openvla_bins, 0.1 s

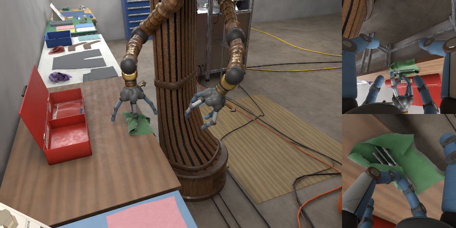R -196 8 1374, 3 86 51, 26 48 -84, 0, tips 0 -10 175, 116 0 177, 0 8 174, -116 0 177. L 137 10 1288, -52 64 56, 38 76 -53, 119, tips 0 70 179, 70 0 179, 0 -69 179, -69 0 179. Base. Camera 1599, -3 -86 -51

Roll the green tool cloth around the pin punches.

129 128 129 128 128 128 0 128 128 128 128 128 128 128 128 128 128 128 128 128 128 128 128 128 128 156 128 128 128 128 128 128 128 128 128 128 128 128 128 128 128
